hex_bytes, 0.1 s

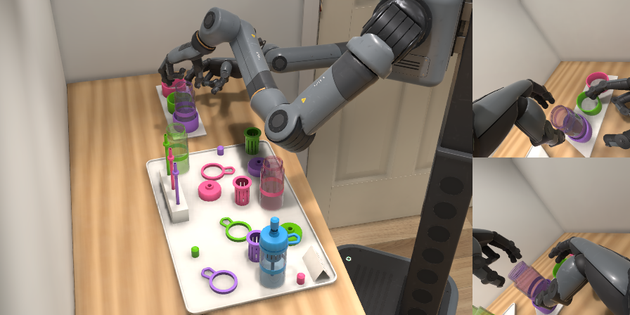R -98 1082 1624, -57 25 -78, -81 0 59, 75, tips 17 1 123, 28 93 125, 6 93 125, -13 40 67. L -142 1021 1550, -2 100 -1, 97 2 -25, 58, tips 17 -10 124, 27 -84 125, 6 -84 125, -13 -40 66. Camera 1183, 0 64 77, 100 0 0

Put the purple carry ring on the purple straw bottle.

8008008018018008003658008008008008008008008008008008008006FB86D7AB8017FD73E4BE80081880080D7E68008007F3800803807813
